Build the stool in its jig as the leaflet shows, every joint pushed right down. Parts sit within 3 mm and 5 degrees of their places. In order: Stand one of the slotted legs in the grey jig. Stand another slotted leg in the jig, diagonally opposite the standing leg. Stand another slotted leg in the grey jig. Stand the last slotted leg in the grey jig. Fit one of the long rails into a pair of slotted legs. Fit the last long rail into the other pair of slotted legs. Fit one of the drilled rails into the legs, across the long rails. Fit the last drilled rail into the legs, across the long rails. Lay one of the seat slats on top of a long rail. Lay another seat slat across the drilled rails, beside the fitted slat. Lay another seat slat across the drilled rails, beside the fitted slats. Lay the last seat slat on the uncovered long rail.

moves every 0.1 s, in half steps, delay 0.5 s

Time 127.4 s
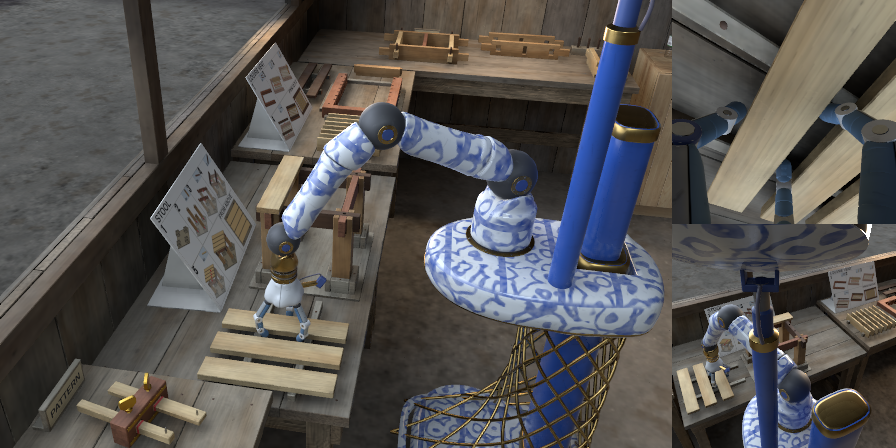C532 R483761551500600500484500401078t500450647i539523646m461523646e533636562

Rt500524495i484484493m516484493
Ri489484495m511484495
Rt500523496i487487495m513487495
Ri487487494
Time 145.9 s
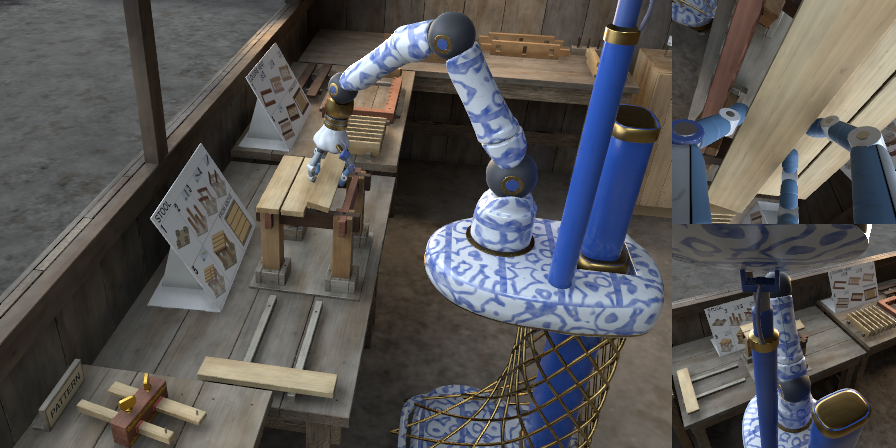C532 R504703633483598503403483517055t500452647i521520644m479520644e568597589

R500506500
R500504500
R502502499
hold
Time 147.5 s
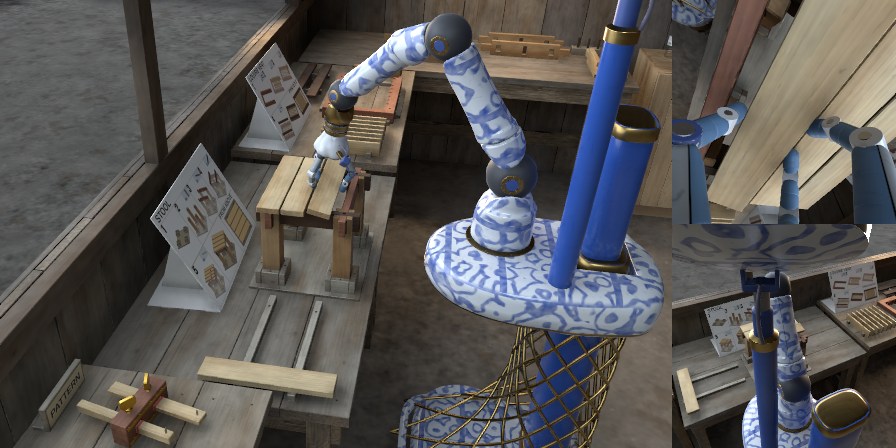C532 R505707632483599503403483516058t500450647i521522644m479522644e567598589

Rt500501500i511502501
R500498500t500504500i508500501m497499501
R502488499t500504500m498500500
R504476500499500498500t500504500i501499500m499500500
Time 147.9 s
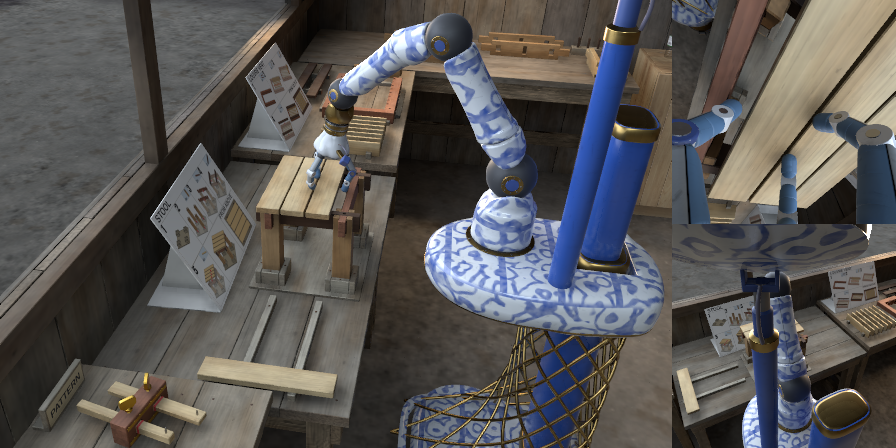C532 R505706632483599503403483516080t500442647i534526645m465526646e567598589

R513478498498500492500t500502500i498499500
R523488498497500486500
R530496497498500483500i498500500
R531500496498500483500
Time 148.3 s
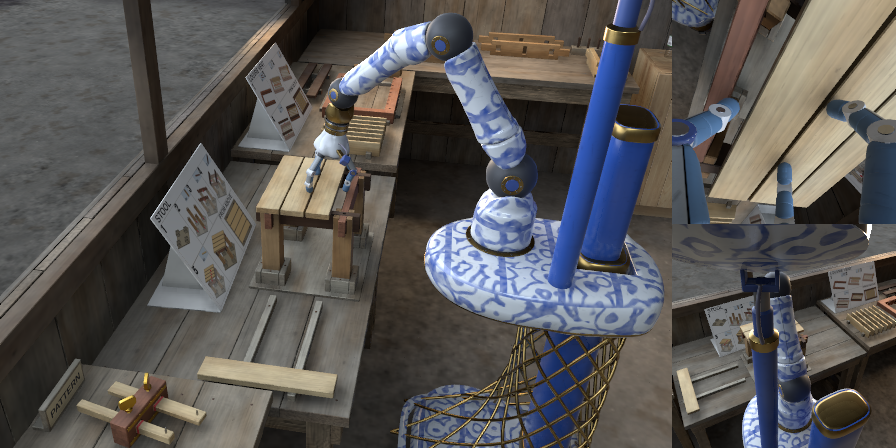C532 R505705632483599503403483516096t500443647i549528647m454527647e567597589

R524510495497500486500
R514520497497500490500
R506520499
R502514499
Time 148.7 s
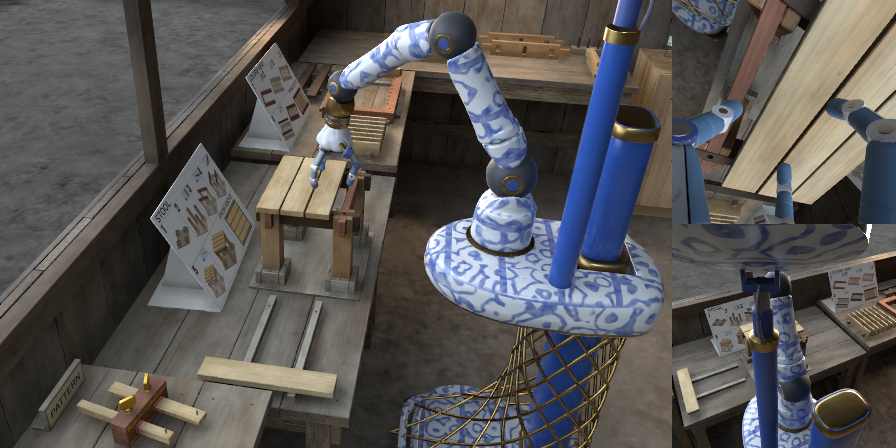C532 R509702632491600502402490516094t500445647i548527647m453527646e569596588

R502508499
hold
hold
R500488500t500498500i502500501m497501501
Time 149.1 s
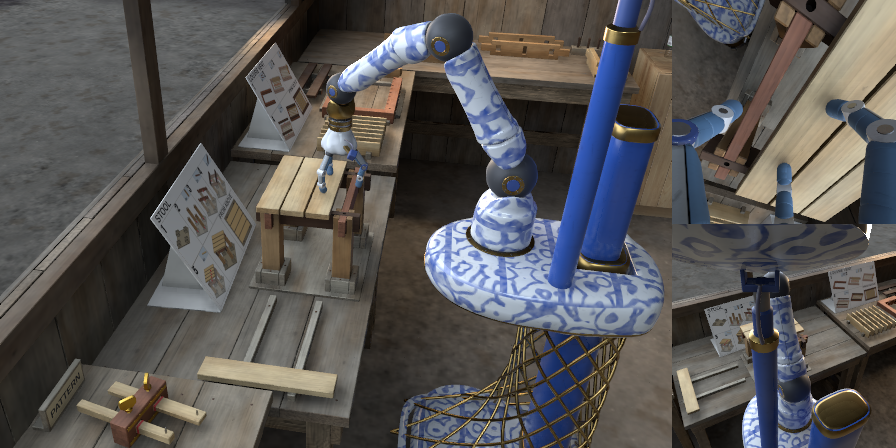C532 R514705631499600500401499516094t500445647i548528647m453527646e567597588

R498466496501498497500
R495444485501494497500m498501500
R491438469500488500500
R482452444500480500500
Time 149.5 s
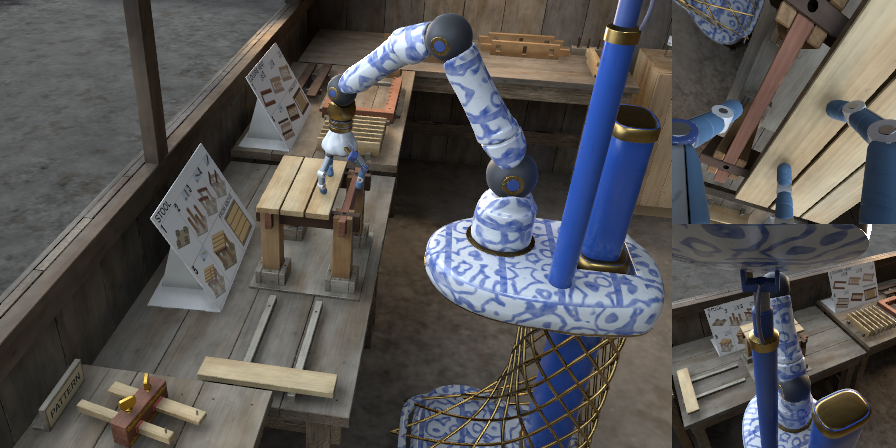C532 R514705631499600500401499516094t500445647i547528646m453528646e567598588

R476472423499472498500
R472494409499466498500i500500499
R471512403500464500500
R472526400500464500500
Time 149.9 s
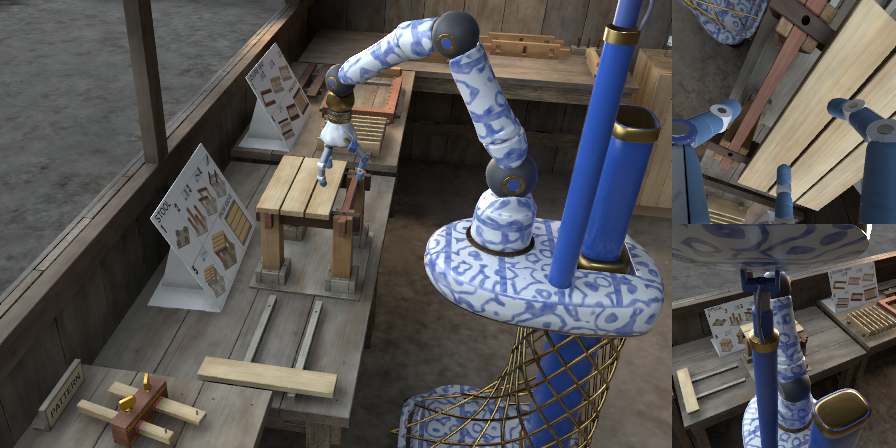C532 R513696629500600500401500513098t500444647i549528647m450529647e570596587

R472532400500464500500
R471536403498464501500
R472536405498464501500
R472536405498466501500
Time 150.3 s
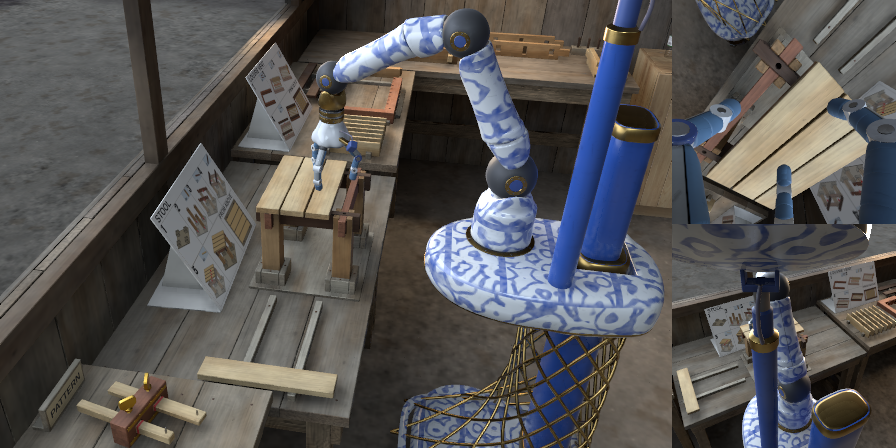C532 R507692611500600500400500490098t500443647i549528647m450529647e574593582

R471536403498466501500e467520465
R471536403500464500500
R471536403500464500500
R472536405498464501500
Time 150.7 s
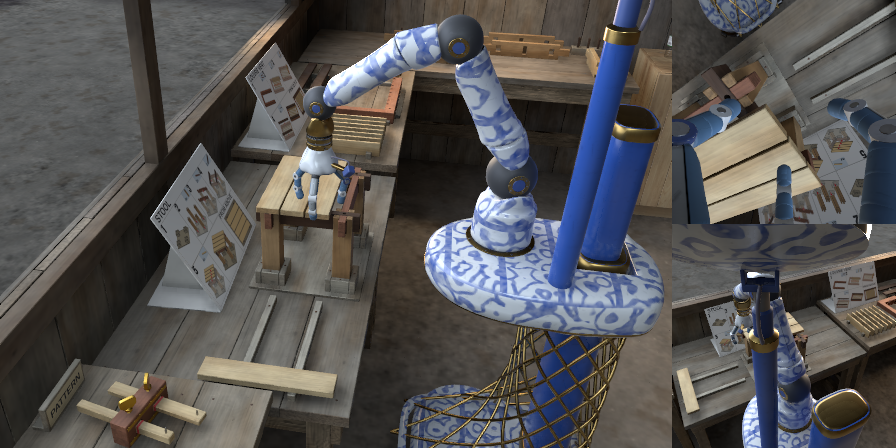C532 R501699589500600500407500463098t500443647i549528646m450529647e570595577

R472536407498466501500
R473536404498466501500
R473536402498464501500
R472536405499464503500
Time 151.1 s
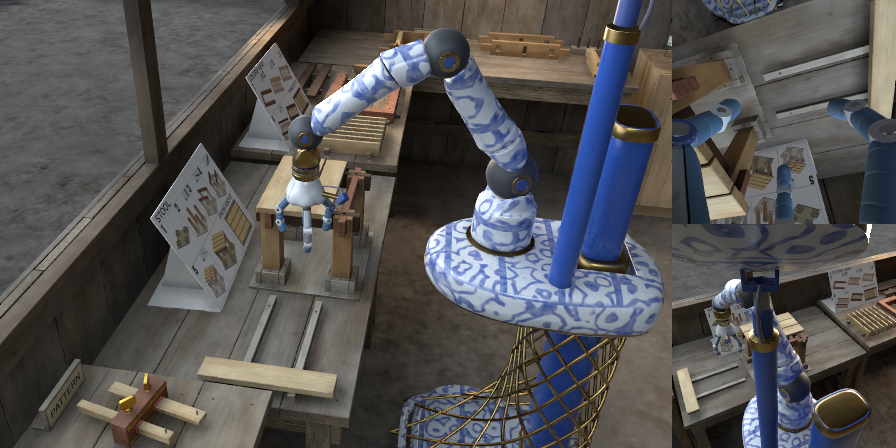C532 R494707568501600501421501439098t500443647i549528646m450529647e562600569

R472540407499466503500
R473546408498466501500
R475552412498466501500
R477562420499470503500
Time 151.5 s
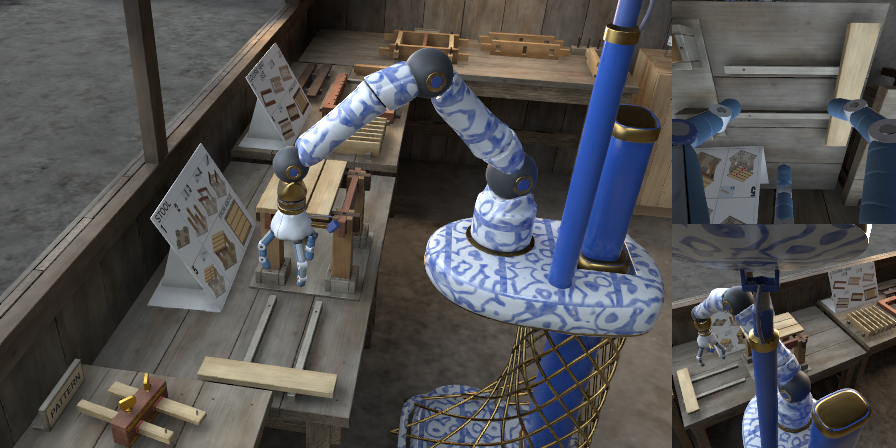C532 R487715546501600500440501420098t500443647i549528646m450529647e554608562

R478570428499474503500
R484580443500480500500
R488584461500484500500
R492570479
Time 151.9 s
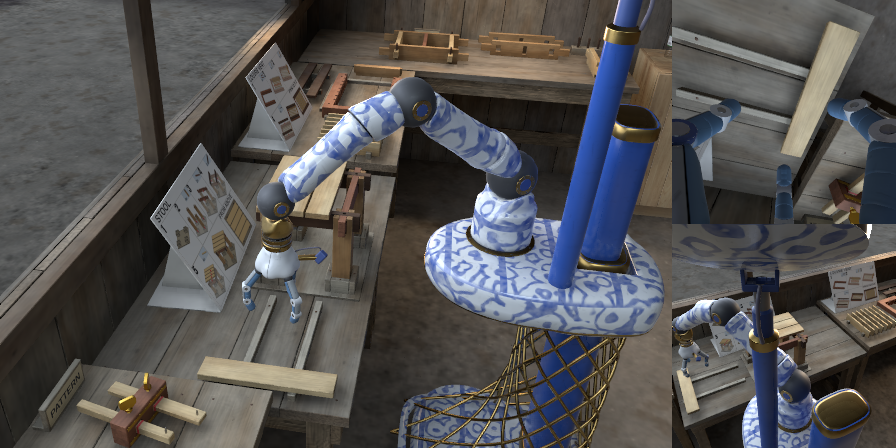C532 R481725526501600500464500407098t500443647i549528646m450529647e546619553

R497550493499498503500
R499526498
hold
hold
